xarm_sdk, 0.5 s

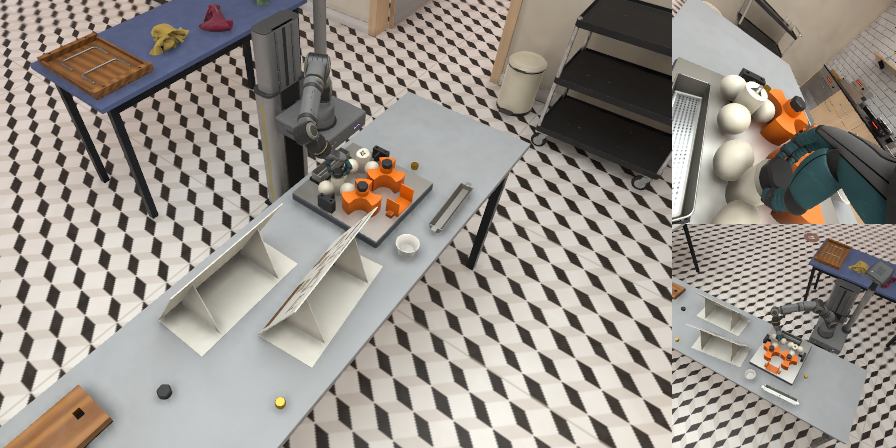R 401 -305 134, 1 0 -100, 71 71 0, 32, tips 12 18 104, 20 62 105, 5 63 105. Base. Camera 1198 -1328 1334, -41 52 -75, 78 62 1
arm.set_servo_cartesian([400.7, -305.3, 133.7, 179.9, 0.3, 134.8])
arm.set_gripper_position(334)
arm.move_thumb(11.9, 17.8, 104.1)
arm.move_index(20.1, 61.5, 105.0)
arm.move_middle(5.2, 62.7, 104.7)
base.move(0.0, 0.0, 0.0)

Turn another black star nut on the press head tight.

arm.set_servo_cartesian([399.6, -303.8, 134.4, 179.8, 0.1, 69.3])
arm.set_gripper_position(178)
arm.move_thumb(14.1, 36.2, 99.4)
arm.move_index(18.9, 51.8, 103.1)
arm.move_middle(5.1, 53.0, 102.1)
